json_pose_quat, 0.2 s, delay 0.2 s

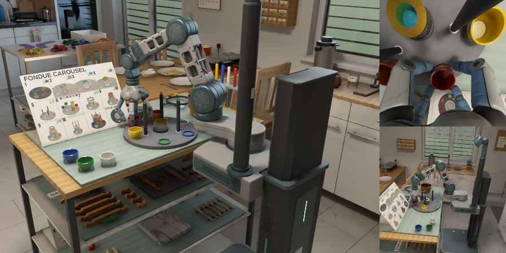R 567 177 65, 0 0 -100, 64 77 0, 69, tips 0 -44 157, 44 0 157, 0 44 158, -44 0 157. Base. Camera -762 990 673, 70 -60 -39, -65 -76 1
{"arm": {"position": [0.567, 0.177, 0.065], "rotation": [0.002, 0.338, 0.941, 0.002], "gripper": 0.069, "thumb": [0.000, -0.044, 0.157], "index": [0.044, 0.000, 0.157], "middle": [0.000, 0.044, 0.158], "ring": [-0.044, 0.000, 0.157]}, "base": [0.000, 0.000, 0.000]}

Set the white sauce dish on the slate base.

{"arm": {"position": [0.563, 0.194, 0.093], "gripper": 0.078, "thumb": [0.000, -0.049, 0.158], "index": [0.049, 0.000, 0.157], "middle": [0.000, 0.049, 0.158], "ring": [-0.048, 0.000, 0.157]}}
